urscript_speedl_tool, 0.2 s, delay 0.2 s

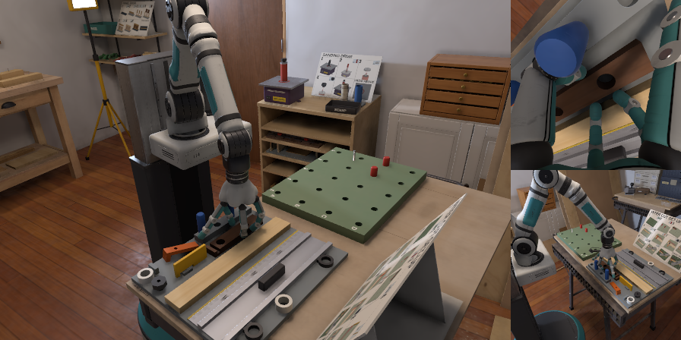R -71 624 877, -1 100 0, 75 0 -66, 50, tips 0 -33 146, 107 -35 135, 19 26 147, -19 26 146, -112 -36 130. Base. Camera 1523, -2 46 89, 100 5 0

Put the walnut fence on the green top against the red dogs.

speedl(in_tool([-0.088, 0.003, 0.005, 0.00, 0.00, 0.00]), a=5)
rq_move(175)
set_thumb([0.000, 0.000, 0.000])
set_index([0.000, 0.000, 0.000])
set_middle([0.000, 0.000, 0.000])
set_ring([0.000, 0.000, 0.000])
set_little([0.000, 0.000, 0.000])
set_base([0.000, 0.000, 0.00])
